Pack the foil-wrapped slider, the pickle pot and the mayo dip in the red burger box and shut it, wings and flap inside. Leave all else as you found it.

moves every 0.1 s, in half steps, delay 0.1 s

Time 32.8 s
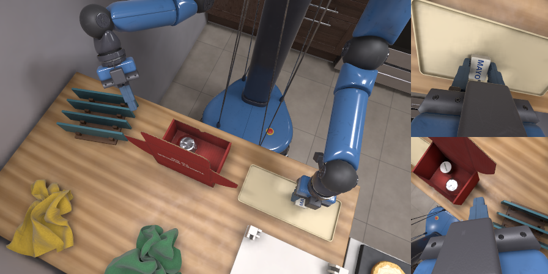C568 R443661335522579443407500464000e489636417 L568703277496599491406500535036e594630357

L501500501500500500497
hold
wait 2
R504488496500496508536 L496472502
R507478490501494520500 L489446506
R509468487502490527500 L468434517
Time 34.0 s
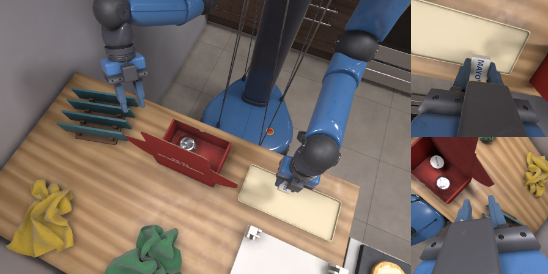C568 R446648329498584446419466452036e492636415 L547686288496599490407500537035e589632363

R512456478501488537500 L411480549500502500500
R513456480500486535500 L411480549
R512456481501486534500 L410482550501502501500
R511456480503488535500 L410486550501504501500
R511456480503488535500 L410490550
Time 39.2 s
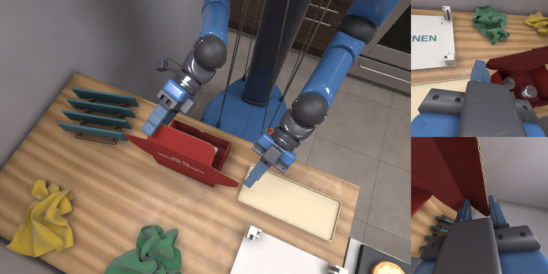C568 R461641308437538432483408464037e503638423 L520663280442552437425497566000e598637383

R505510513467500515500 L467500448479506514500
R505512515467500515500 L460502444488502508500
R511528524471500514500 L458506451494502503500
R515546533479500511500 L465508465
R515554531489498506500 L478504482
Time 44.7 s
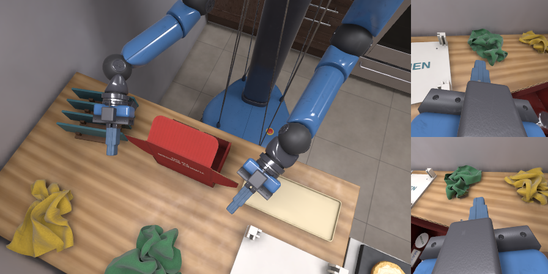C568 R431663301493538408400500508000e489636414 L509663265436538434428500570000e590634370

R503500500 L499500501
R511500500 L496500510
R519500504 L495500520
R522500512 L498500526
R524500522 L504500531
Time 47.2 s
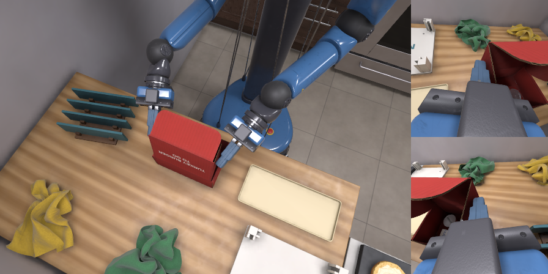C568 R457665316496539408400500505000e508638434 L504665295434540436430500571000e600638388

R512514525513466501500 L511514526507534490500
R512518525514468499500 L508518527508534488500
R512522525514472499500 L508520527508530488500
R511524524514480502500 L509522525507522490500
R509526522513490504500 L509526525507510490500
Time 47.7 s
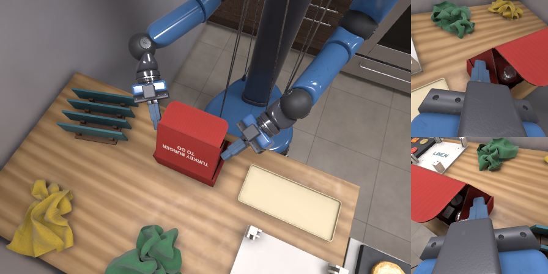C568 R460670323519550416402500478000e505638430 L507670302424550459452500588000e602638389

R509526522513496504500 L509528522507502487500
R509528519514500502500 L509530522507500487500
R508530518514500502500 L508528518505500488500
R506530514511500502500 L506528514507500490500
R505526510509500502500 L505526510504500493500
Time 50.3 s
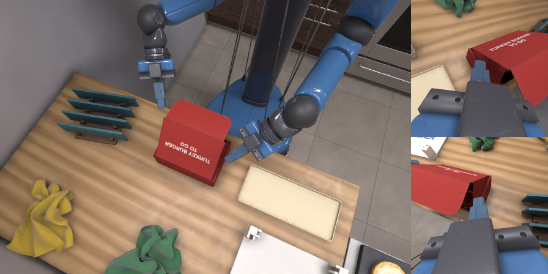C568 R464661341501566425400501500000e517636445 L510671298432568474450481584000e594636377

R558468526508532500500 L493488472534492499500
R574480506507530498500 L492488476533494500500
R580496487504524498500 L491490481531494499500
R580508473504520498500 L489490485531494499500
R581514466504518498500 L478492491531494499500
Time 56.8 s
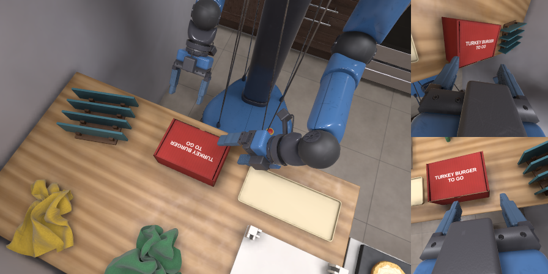C568 R479667347472573438409500541080e510632462 L510660303433570523438429534080e587630359

hold
hold
hold
hold
hold
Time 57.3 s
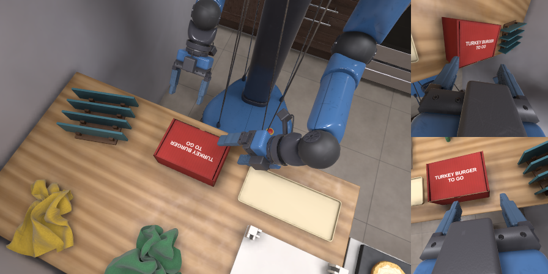C568 R479667347472573438409500541080e510632462 L510660303433570523438429534080e587630359

done
